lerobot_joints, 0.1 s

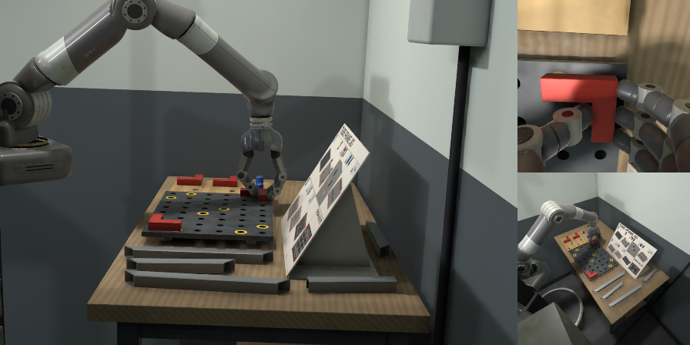R joints 48 44 28 89 -41 58 11, 610 -305 43, 6 -3 -100, 78 -62 6, 19, tips 0 -22 175, 30 20 178, 0 20 178, -30 20 178. Torso joints 718. Base. Camera -561 -1752 483, 61 77 -21, 79 -62 4
{"j1.pos": 48.3, "j2.pos": 44.0, "j3.pos": 27.9, "j4.pos": 88.5, "j5.pos": -40.5, "j6.pos": 58.4, "j7.pos": 10.9, "grip.pos": 13, "thumb_x.pos": 0.0, "thumb_y.pos": -22.3, "thumb_z.pos": 175.2, "index_x.pos": 30.3, "index_y.pos": 20.2, "index_z.pos": 177.7, "middle_x.pos": 0.0, "middle_y.pos": 20.2, "middle_z.pos": 177.7, "ring_x.pos": -30.3, "ring_y.pos": 20.2, "ring_z.pos": 177.7, "t1.pos": 718.4, "forward.pos": 0.0, "left.pos": 0.0, "turn_left.pos": 0.0}

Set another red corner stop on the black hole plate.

{"j1.pos": 48.4, "j2.pos": 43.9, "j3.pos": 28.0, "j4.pos": 88.5, "j5.pos": -40.4, "j6.pos": 58.4, "j7.pos": 10.8, "grip.pos": 4, "thumb_x.pos": 0.0, "thumb_y.pos": -23.3, "thumb_z.pos": 175.2, "index_x.pos": 30.3, "index_y.pos": 19.2, "index_z.pos": 177.7, "middle_x.pos": 0.0, "middle_y.pos": 19.2, "middle_z.pos": 177.7, "ring_x.pos": -30.3, "ring_y.pos": 19.2, "ring_z.pos": 177.7, "t1.pos": 718.5, "forward.pos": -0.2, "left.pos": 0.0, "turn_left.pos": 0.0}
